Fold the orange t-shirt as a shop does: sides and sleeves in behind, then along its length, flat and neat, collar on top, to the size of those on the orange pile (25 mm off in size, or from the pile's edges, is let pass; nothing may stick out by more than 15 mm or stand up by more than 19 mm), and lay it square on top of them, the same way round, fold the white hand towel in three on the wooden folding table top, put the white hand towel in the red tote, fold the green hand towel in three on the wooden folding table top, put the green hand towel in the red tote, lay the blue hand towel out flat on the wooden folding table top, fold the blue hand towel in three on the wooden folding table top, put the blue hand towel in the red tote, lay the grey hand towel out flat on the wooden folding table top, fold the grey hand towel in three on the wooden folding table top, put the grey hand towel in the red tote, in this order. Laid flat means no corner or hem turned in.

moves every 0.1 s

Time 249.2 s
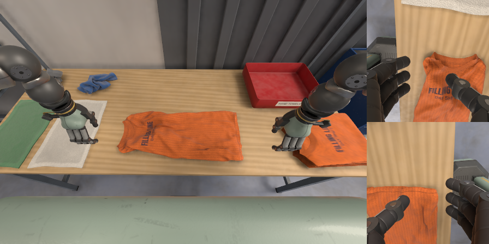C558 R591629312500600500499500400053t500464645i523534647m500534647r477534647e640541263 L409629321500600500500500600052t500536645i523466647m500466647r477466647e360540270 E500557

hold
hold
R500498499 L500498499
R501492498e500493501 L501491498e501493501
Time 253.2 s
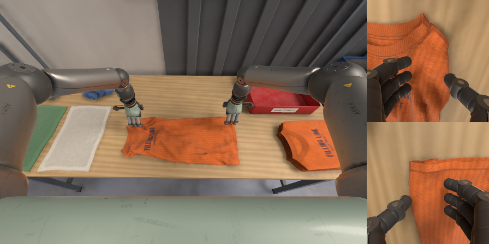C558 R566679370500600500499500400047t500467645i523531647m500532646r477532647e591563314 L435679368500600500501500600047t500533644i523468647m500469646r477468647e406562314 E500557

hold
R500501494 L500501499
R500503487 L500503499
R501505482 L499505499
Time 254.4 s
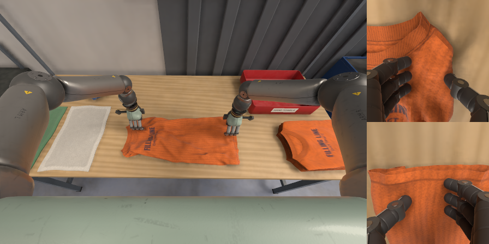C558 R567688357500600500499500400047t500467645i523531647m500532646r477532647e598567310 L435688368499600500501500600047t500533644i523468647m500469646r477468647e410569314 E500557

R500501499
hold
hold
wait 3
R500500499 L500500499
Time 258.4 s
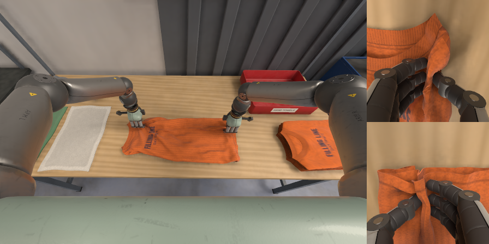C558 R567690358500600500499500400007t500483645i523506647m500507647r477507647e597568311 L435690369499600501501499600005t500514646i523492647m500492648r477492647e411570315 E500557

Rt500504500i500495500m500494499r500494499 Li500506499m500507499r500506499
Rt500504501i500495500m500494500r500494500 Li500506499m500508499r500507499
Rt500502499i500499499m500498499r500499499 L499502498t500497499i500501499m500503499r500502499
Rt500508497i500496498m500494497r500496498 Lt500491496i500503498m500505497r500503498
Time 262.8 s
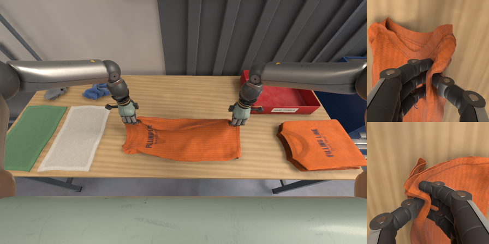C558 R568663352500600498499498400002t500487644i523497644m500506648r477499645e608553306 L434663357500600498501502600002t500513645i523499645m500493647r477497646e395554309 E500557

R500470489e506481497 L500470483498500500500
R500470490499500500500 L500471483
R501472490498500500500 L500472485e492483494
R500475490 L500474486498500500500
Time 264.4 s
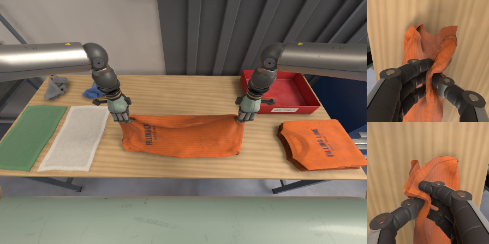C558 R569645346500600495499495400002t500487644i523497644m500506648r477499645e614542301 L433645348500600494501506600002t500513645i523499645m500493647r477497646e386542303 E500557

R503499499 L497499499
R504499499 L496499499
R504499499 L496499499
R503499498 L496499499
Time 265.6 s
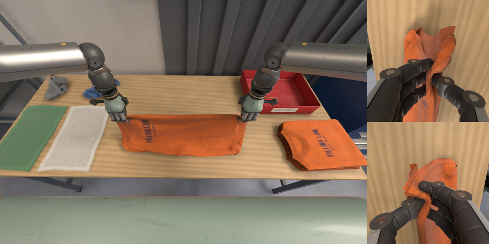C558 R571645346500600495499495400002t500487644i523497644m500506648r477499645e616542300 L430645348500600494501506600002t500513645i523499645m500493647r477497646e385542302 E500557

hold
hold
R500499498
hold
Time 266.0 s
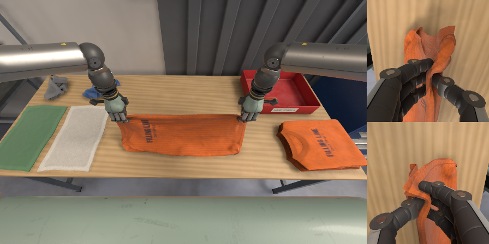C558 R571645346500600495499495400002t500487644i523497644m500506648r477499645e616542300 L430645348500600494501506600002t500513645i523499645m500493647r477497646e385542302 E500557

hold
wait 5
R500490495 L500490495
R500480492 L500480491499500500500
R501472489499500500500e503485495 L499472488e498480495
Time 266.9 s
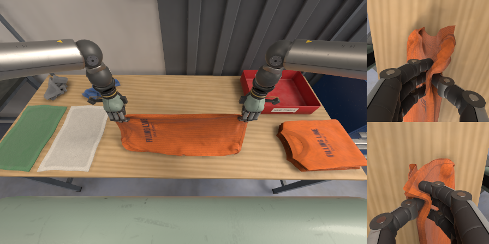C558 R571641345500600495499495400002t500487644i523497644m500506648r477499645e617540298 L430641346500600494501506600002t500513645i523499645m500493647r477497646e384540300 E500557

R501469487e501477495 L499469487499500500500e499476494
R501466486499500500500e501476493 L499466487499500500500e498476493
R501465486498500500500e501476492 L499465486498500500500e499475492
R500465486e500475492 L499464486e500473490
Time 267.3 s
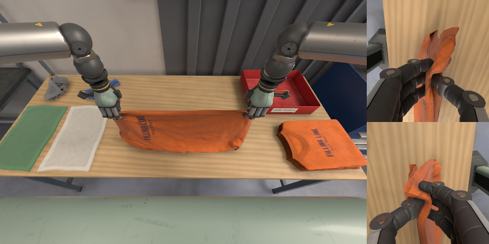C558 R572627340500600493499493400002t500487644i523497644m500506648r477499645e619530295 L430627341500600492501508600002t500513645i523499645m500493647r477497646e382530296 E500557

R500463486498500500500e499472491 L499464486498500501500e501471489
R501463485e498472490 L499464485498500501500e502472489
R501464486498500500500e496472490 L499464486498500500500e503472488
R500464487497501500500e494473491 L499464487497500500500e505473489
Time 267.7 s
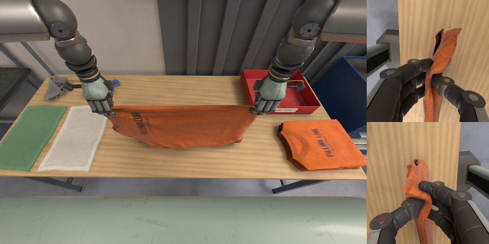C558 R572613334500600491499491400002t500487644i523496644m500506648r477499645e619517288 L429613336500600491501509600002t500513645i523499645m500493647r477497646e381517290 E500557

R500463487496500500500e492472490 L500463487496500500500e508472490
R500464487496500499500e491472490 L500464487496500500500e509472489
R500464487496500500500e489471489 L500463487496500500500e511471488
R500463487496500500500e489472488 L499463487496500500500e512472488
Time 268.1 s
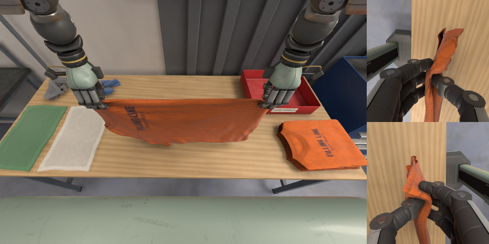C558 R572596328500599485499485401002t500487644i523496644m500506648r477499645e617505283 L429595330500599485501515599002t500513645i523499645m500493647r477497646e384505284 E500557

R500463487497500500500e487472487 L500464487496500500500e514472487
R500464487497500500500e485472486 L500464488496500500500e513475488
R500464487496500500500e486476488 L500464488496500500500e515475488
R500465489496500500500e483475488 L499465488496500500500e517474487
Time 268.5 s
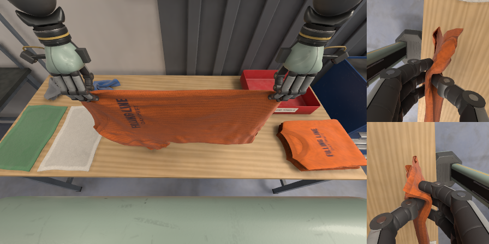C558 R571580323500598480499480402002t500487644i523496644m500506648r477499645e612494276 L429580325500598479501521598002t500513645i523499645m500493647r477497646e389493278 E500557

R500468489496500500500e482476489 L499468489497500500500e517478489
R501472490497500500500e484481490 L500472490497500500500e517480490
R500477491498500500500e486485492 L500477491e517482490
R500487495e489490496 L500486495e512489495
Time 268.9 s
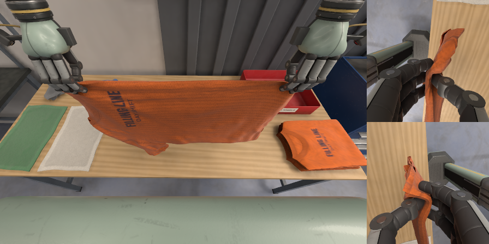C558 R571568320500597476499476403002t500487644i523496644m500506648r477499645e606485270 L429567321500597476501524597002t500513645i523499645m500493647r477497646e395484271 E500557

Re494496501
R500499499
hold
hold
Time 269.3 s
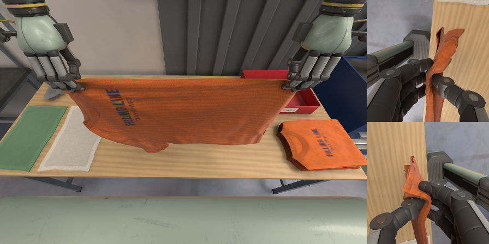C558 R571567319500597476499476403002t500487644i523496644m500506648r477499645e605484269 L429566321500597476501524597002t500513645i523499645m500493647r477497646e396483271 E500557

hold
hold
hold
hold
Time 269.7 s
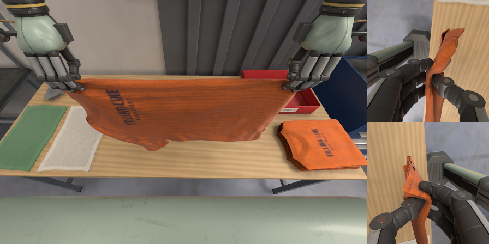C558 R571566319500597476499476403002t500487644i523496644m500506648r477499645e605484270 L429566321500597476501524597002t500513645i523499645m500493647r477497646e396483271 E500557

hold
hold
hold
hold
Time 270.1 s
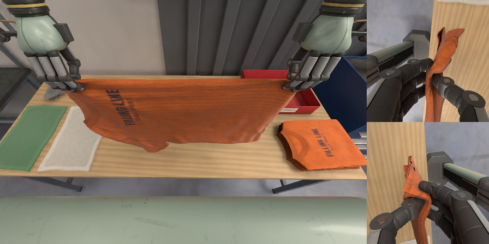C558 R571567319500597476499476403002t500487644i523496644m500506648r477499645e605484269 L429566321500597476501524597002t500513645i523499645m500493647r477497646e396483271 E500557

hold
hold
hold
hold
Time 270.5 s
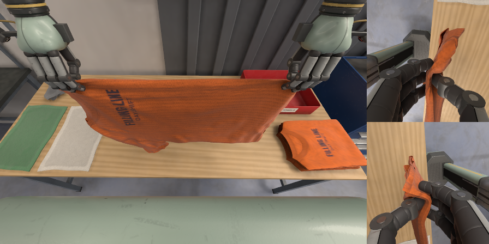C558 R571567319500597476499476403002t500487644i523496644m500506648r477499645e605484269 L429566321500597476501524597002t500513645i523499645m500493647r477497646e396483271 E500557

hold
hold
hold
hold
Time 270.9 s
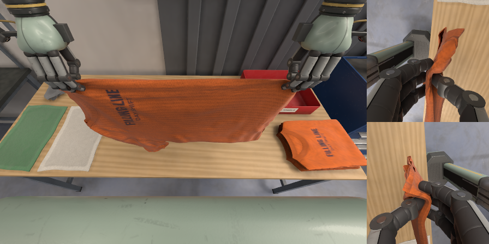C558 R571567319500597476499476403002t500487644i523496644m500506648r477499645e605484269 L429566321500597476501524597002t500513645i523499645m500493647r477497646e396483271 E500557

hold
hold
hold
hold
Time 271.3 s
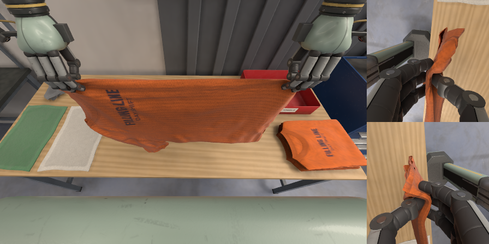C558 R571567319500597476499476403002t500487644i523496644m500506648r477499645e605484269 L429566321500597476501524597002t500513645i523499645m500493647r477497646e396483271 E500557

hold
hold
hold
hold
R499500492 L498500491499500501500
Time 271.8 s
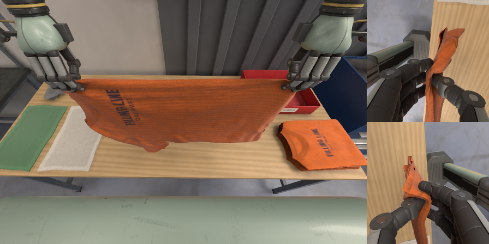C558 R571567319500597476499476403002t500487644i523496644m500506648r477499645e605484269 L429566320500597475501525597002t500513645i523499645m500493647r477497646e396483271 E500557

R498501485499500499500 L497501484
R498501479 L496501479499500500500
R497501476498500500500 L495501476498500500500
R496502474 L495502474
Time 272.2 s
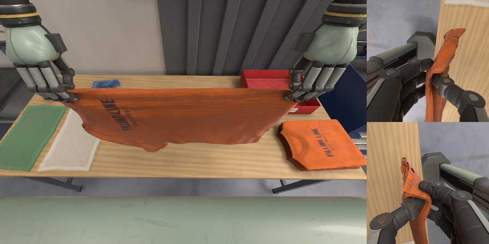C558 R570568310500596474499474404002t500487644i523496644m500506648r477499645e609485266 L427567312499596473501527596002t500513645i523499645m500493648r477497646e392484267 E500557

R496502474498500500500 L495503474498500500500
R497503476498500500500 L495504476498500500500
R497505480498500500500 L496505479498500500500e492503491
R497509486498500500500 L497508486
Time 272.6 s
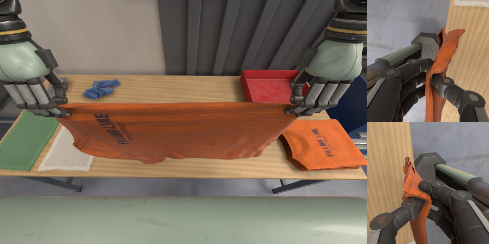C558 R569569302500596472499472404002t500487644i523496644m500506648r477499645e613487263 L426569303499596471501529596002t500513645i523499645m500493648r477497646e386487262 E500557

R498512492 L498512493
R499516500 L498516500
R500519507501501500500e501506510 L499519506
R500521511e499506512 L500521511501500500500
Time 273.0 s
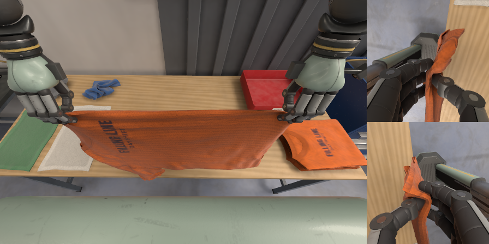C558 R568576302500596471499471404002t500487644i523496644m500506648r477499645e615490266 L425576303499596470501530596002t500513645i523499645m500493648r477497646e383490264 E500557

R501521513501500500500e499507515 L500520513502500500500
R501521515502500500500e499508516 L500520514502500500500
R501520515503500500500e498507515 L500519515503500500500
R501519516503500500500e497507514 L500519515503500500500
